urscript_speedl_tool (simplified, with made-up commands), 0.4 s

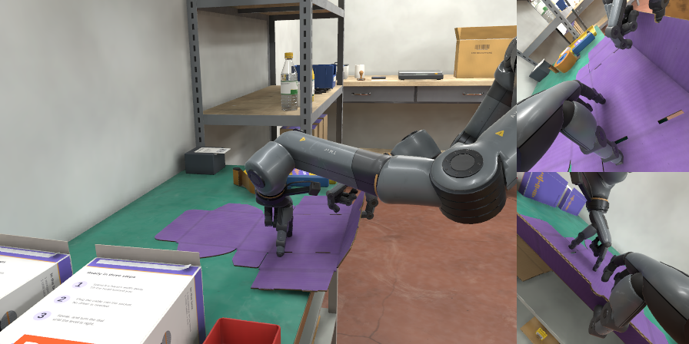R 191 387 1014, -33 94 1, -94 -33 2, 26, tips 18 16 108, 26 74 109, 6 44 75, -13 40 67. L 41 419 953, -1 100 0, -13 0 -99, 59, tips 17 4 124, 28 -98 126, 6 -45 64, -13 -42 57. Base. Camera 1199, -1 27 96, 100 3 0

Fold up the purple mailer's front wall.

right: speedl(in_tool([-0.026, 0.083, 0.037, 0.36, -0.02, 0.01]), a=5)
right: rq_move(229)
right: set_thumb([-0.002, 0.004, -0.001])
right: set_index([0.000, 0.000, 0.000])
right: set_middle([0.000, 0.000, 0.000])
right: set_ring([0.000, 0.000, 0.000])
left: speedl(in_tool([0.000, 0.000, 0.000, 0.00, 0.00, 0.00]), a=5)
left: rq_move(139)
left: set_thumb([0.000, 0.000, 0.000])
left: set_index([0.000, 0.000, 0.000])
left: set_middle([0.000, 0.000, 0.000])
left: set_ring([0.000, 0.000, 0.000])
set_base([0.000, 0.000, 0.000])
